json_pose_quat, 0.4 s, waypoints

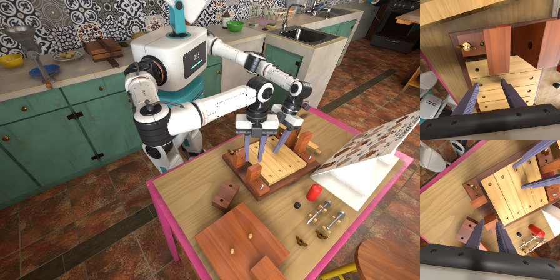R 486 -239 147, 11 -5 -99, 95 29 9, 34. L 529 -62 71, -18 -25 -95, 81 -59 0, 64. Base. Camera 533 -749 678, -29 68 -68, 92 40 1
{"right": {"position": [0.486, -0.239, 0.147], "rotation": [0.057, 0.597, 0.800, 0.012], "gripper": 0.034}, "left": {"position": [0.529, -0.062, 0.071], "rotation": [0.071, 0.881, 0.447, -0.140], "gripper": 0.064}, "base": [0.000, 0.000, 0.000]}

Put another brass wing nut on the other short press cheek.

{"right": {"position": [0.543, -0.281, 0.147], "rotation": [0.083, 0.803, 0.589, 0.046]}, "left": {"position": [0.529, -0.061, 0.070], "rotation": [0.070, 0.881, 0.447, -0.140]}}
